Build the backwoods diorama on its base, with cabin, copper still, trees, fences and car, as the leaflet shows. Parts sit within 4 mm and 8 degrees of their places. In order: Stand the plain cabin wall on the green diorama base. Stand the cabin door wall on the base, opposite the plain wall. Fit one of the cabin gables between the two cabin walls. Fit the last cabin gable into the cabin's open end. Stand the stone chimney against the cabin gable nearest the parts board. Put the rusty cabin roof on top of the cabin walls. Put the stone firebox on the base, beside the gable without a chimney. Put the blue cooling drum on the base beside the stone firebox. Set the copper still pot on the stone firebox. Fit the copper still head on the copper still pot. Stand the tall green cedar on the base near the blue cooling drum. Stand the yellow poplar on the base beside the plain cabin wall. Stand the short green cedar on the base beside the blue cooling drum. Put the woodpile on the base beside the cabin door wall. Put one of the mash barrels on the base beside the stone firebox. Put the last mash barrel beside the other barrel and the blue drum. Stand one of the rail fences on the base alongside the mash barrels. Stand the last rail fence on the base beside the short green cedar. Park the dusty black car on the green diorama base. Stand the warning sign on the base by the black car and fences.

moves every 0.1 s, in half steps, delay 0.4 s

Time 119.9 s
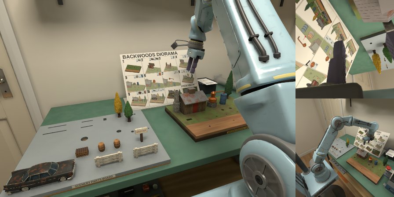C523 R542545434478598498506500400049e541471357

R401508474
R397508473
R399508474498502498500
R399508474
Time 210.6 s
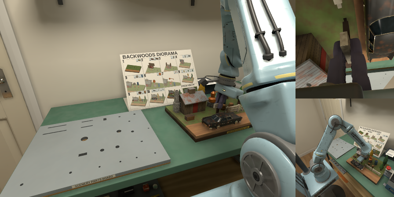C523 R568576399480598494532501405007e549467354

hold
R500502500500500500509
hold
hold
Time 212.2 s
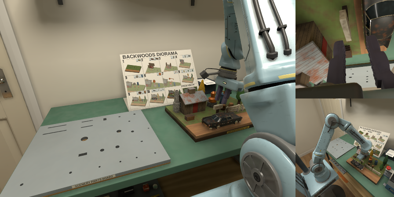C523 R568566399480598494532501405032e548464350

R498462491
R499478494
R500492498
hold
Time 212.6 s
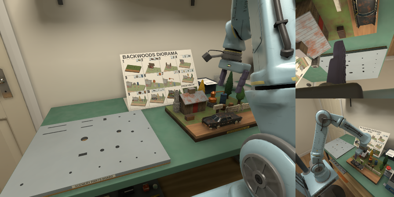C523 R568550395480598494532501405072e548457337

hold
hold
hold
hold
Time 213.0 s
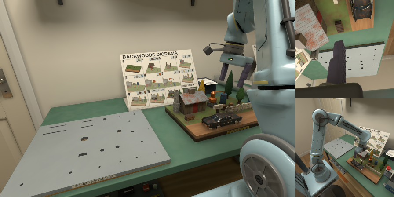C523 R567545394480598494532501405072e548455333

hold
hold
hold
hold
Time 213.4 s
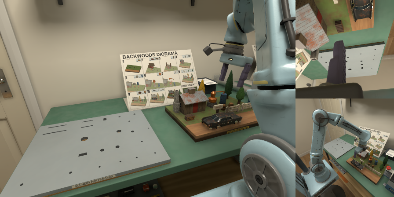C523 R567546394480598494532501405072e548455333

hold
hold
hold
hold
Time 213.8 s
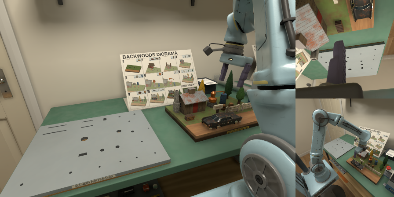C523 R567546394480598494532501405072e548455333

done
